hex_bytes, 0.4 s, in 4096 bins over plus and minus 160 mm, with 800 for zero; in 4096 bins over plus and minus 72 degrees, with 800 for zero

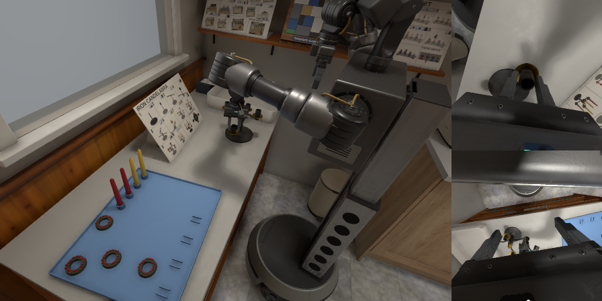R 344 304 788, 0 100 0, -30 0 -95, 110. L 90 642 944, 0 100 0, -100 0 4, 36. Base. Camera 766, 5 64 77, 100 -8 0

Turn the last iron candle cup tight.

8008008008008008000007FF8007FB8067FF65BCE4800800800
